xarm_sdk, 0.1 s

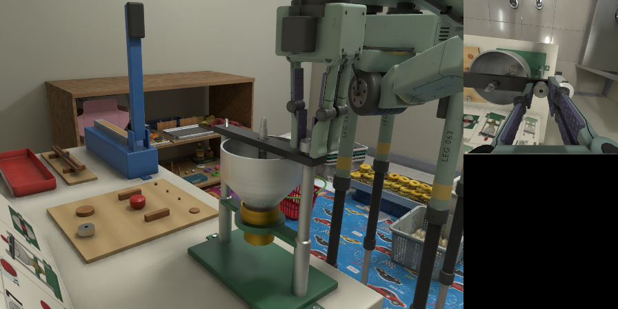R 727 169 1037, -1 1 -100, -2 100 1, 25. Camera 1096 428 1158, -64 -70 -31, -74 67 1
arm.set_servo_cartesian([727.4, 169.2, 1037.4, 179.4, -0.5, -178.9])
arm.set_gripper_position(177)

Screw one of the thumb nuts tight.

arm.set_servo_cartesian([727.2, 164.7, 1038.5, 180.1, -0.7, -186.0])
arm.set_gripper_position(86)
